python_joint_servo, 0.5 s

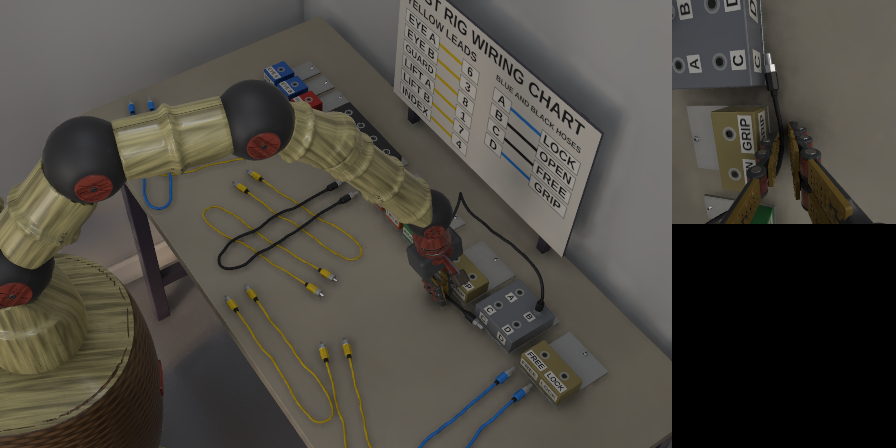R joints -8 41 37 65 8 25 -112, 742 119 22, 20 9 -98, -89 -39 -22, 12. Torso joints 312. Base. Camera 354 -866 1502, 11 62 -78, 99 -17 1
arm.servo_j([-0.142, 0.713, 0.648, 1.126, 0.137, 0.441, -1.960])
arm.gripper.move(0.012)
torso.move(0.312)
base.move(0.000, 0.000, 0.000)

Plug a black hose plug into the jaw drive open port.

arm.servo_j([-0.152, 0.797, 0.559, 1.090, 0.046, 0.596, -1.868])
arm.gripper.move(0.000)
